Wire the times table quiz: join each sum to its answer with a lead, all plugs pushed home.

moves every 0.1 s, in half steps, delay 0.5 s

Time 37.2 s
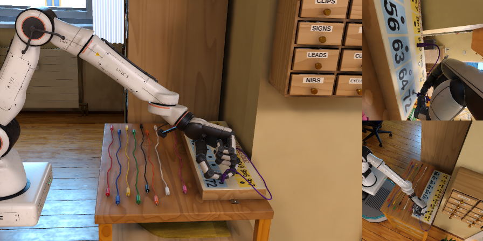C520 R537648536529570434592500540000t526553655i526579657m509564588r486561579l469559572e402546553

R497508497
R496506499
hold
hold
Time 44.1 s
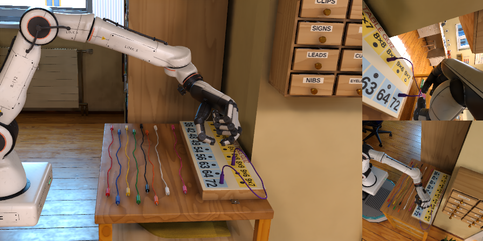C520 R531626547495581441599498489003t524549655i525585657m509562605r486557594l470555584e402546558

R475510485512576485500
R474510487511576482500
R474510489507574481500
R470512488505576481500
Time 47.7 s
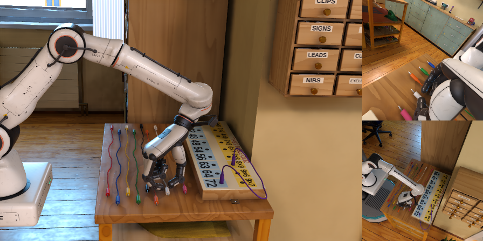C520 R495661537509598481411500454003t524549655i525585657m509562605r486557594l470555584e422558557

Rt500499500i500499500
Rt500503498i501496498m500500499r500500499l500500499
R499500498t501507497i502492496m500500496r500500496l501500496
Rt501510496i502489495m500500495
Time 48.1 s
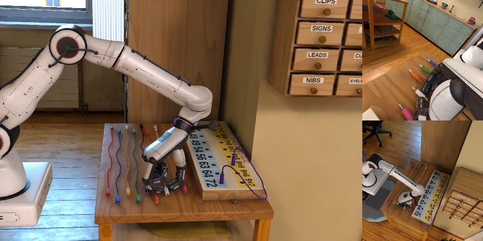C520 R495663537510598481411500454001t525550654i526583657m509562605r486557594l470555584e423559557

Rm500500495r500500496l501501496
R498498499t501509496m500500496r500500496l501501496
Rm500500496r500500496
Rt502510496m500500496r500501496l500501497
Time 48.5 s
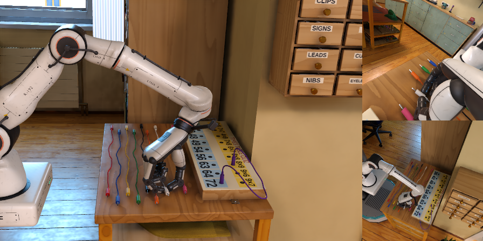C520 R495663537509598481411500454000t524553654i526580656m509562603r486557592l470555583e423559557

Ri502491496m500500496r500501496l500501497
R498496499t502511495i502489495m500500496r499501496l500501497
R498480499t502513494i502488493m500500496r499501496l500501497
R500458500500498500500i502487493m500501496
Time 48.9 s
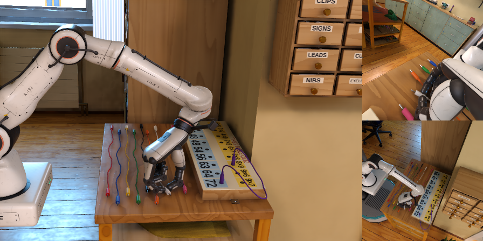C520 R495663537510598481411500454000t524553654i526579656m509562598r486557587l470556578e423559557

R502434501501488502500t503513494r500502498l500501498
R504420501505476503500m500502498l500501499
R506414502511462507500
R506414502512452509500r499502499
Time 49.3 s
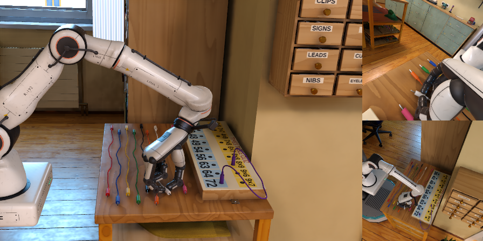C520 R495662537509598481411500454000t523554654i526579656m509562593r486558583l470558575e423559557

R508424502511446513500
R510432503509440515500
R514442504509440515500
R517448506508438517500
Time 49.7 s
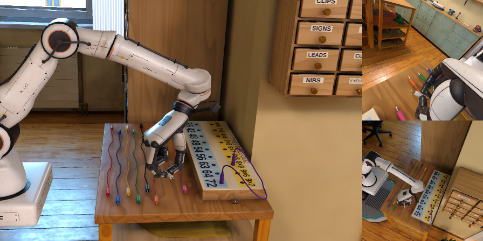C520 R496647538510599486418500443000t523554654i526579656m509564589r486560580l469559572e418555557

R522458512506438518500
R527466515504440517500
R530472518502440517500
R532478521500436516500
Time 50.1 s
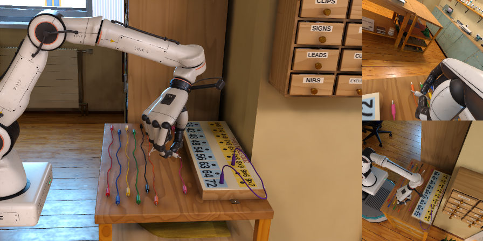C520 R497632539503600498449499414000t523554654i526578656m509564589r485561580l469559572e409549556

R531488523498438516500
R533490525496438515500
R532496527492438514500
R530498526490438514500
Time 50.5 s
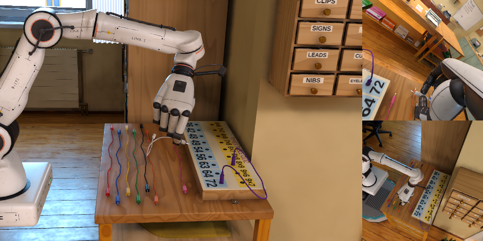C520 R502623542488599500494499400000t523554654i526578656m509564589r485561580l469559572e406548557

R530500526490438514500
R528502528489438512500
R528502528487438509500
R527502530488436507500
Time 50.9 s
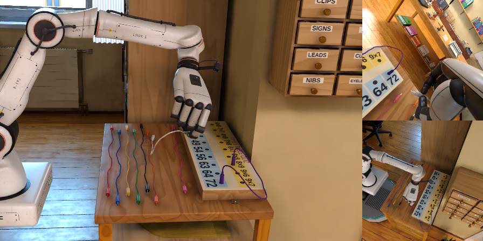C520 R509620547476596489541500409000t523554654i526578656m509564589r485561580l469559572e407548559

R530502528486436507500
R527502530484438504500
R529502532485438502500
R531502531484438498500
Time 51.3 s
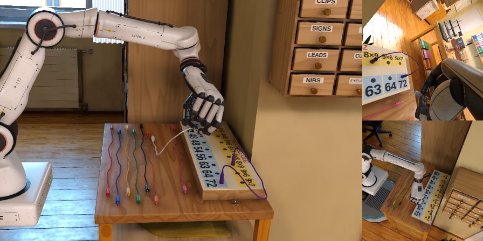C520 R516620552474591468578500437000t523554654i526578656m509564589r485561580l469559572e406548561

R535502532485438496500
R538502535485438496500
R548502539487440495500
R553506543487444493500
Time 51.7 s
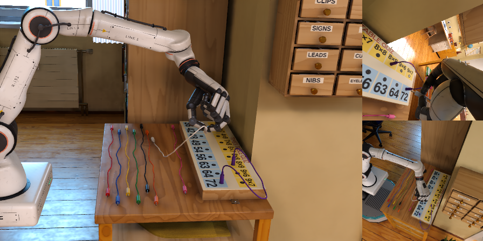C520 R525620558491583445599501486000t523554654i526578656m509564589r485561580l469559572e400546561

R558516546490450491500
R561532545494460492500
R551560536499476496500
R534584527
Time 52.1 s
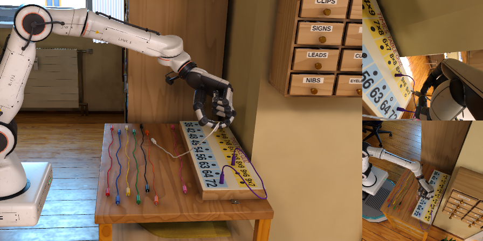C520 R534620564516575436596502527000t523554654i526578656m509564589r485561580l469559572e397545560

R518592517503496497500
R506584508
R499566502
R498546501
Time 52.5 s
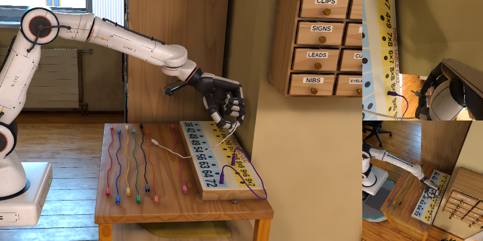C520 R548625575540569439582502557000t523554654i526578656m509564589r485561580l469559572e402546561

R498520499
hold
hold
hold
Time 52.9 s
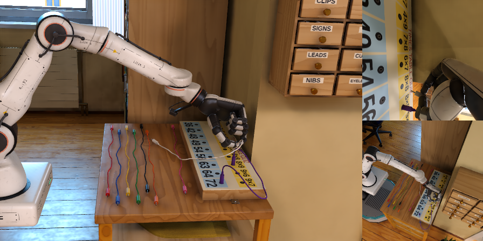C520 R552643578542569441581501559000t523554654i526578656m509564589r485561580l469559572e411551564

hold
hold
hold
R496498501
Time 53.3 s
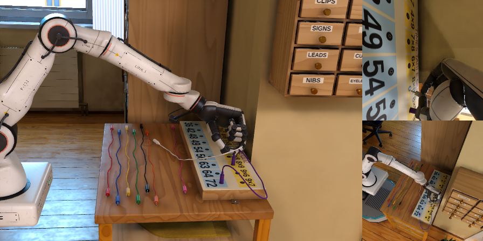C520 R552647579542569441581500559000t523554654i526579656m509564589r485561580l469559572e413553565

R493494502
R493496504
R492498506t503511495i502489494
R492500506
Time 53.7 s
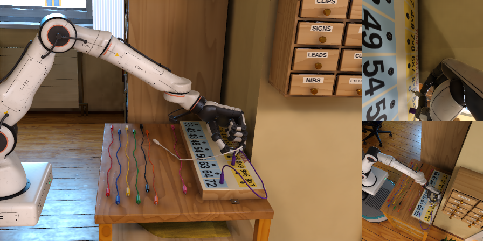C520 R552647579542569442581500559000t523554654i526579656m509564589r485561580l469559572e413553565

R494500507
R495504505
R495506503
R493504504
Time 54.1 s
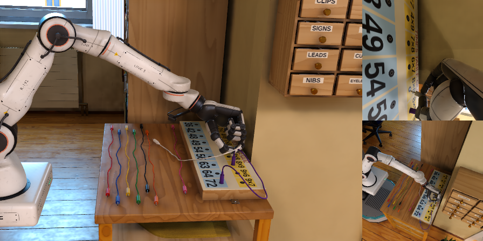C520 R551647580542569441581500559000t523554654i526579656m509564589r485561580l469559572e412552565

R490502508t502513494i502488493
R487502511t503513494i502487493
R486502513
R486504515
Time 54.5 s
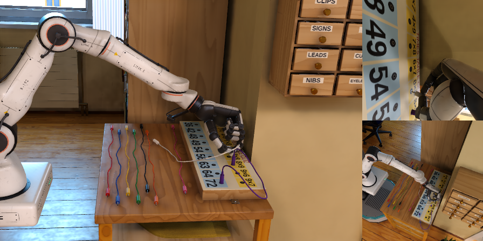C520 R550648581542569441581500559000t523554654i526579657m509564589r485561580l469559572e412552565

R486506515
R490508508
R494508498
hold
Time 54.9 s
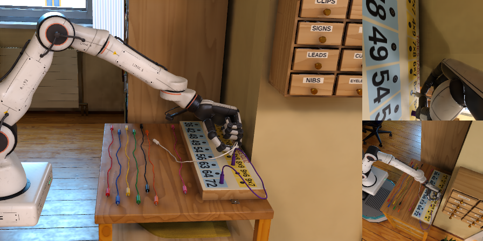C520 R549647583543569442581500559000t522554654i526579657m510564589r485561580l469559572e411552566

R497510497
hold
hold
R498506501t502510496i502489494
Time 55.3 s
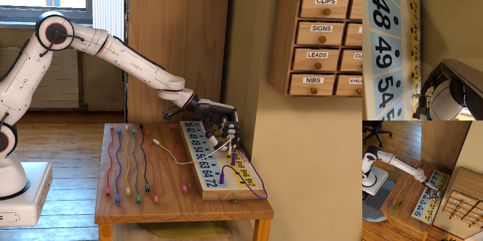C520 R547648585543569441581500559000t522554654i526579657m510564589r485561580l469559572e410551567

R498508501t501503498i501496498
R498506501t500499500i500501500
Rt501499500i500502500
R499498498t501498500i500503500
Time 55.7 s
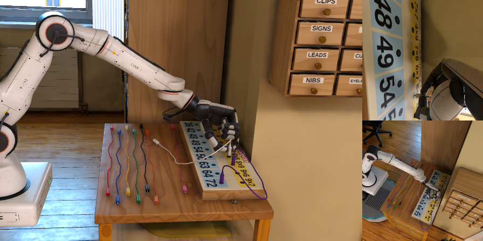C520 R547648585543569441581500559000t523554654i526579657m510564589r485561580l469559572e410552567

Rt500497500i499503500
R499492498t500497500i499503500
R499492498t501499500m500498505r500499502l500499502
R502476494m500499508r500499505l500499505
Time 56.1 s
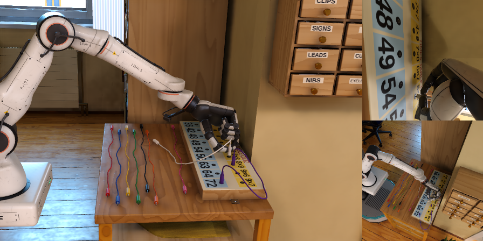C520 R547649586542569442581500559000t522553654i526580657m510564589r485561580l469559572e410552567

R504464491t502504500i501496499m499498516r500496514l501496512
R504472493t501505500i501494499l502497510
R501490496t501505500
R499498498t500503500i500495500
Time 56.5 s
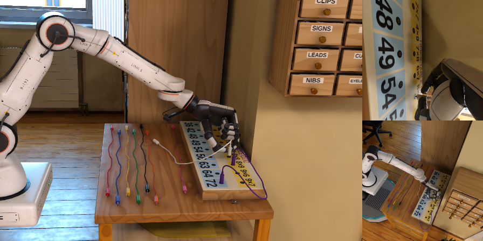C520 R547649585542569441581500559003t522550654i525583657m510564589r485561580l469559572e410552567

Rt500503500i500495500
R498500499t500499500i500499500
R498504499t501504498i501495497m500500499r500501498l500500499
R497514497m500500497r500501497l500501498
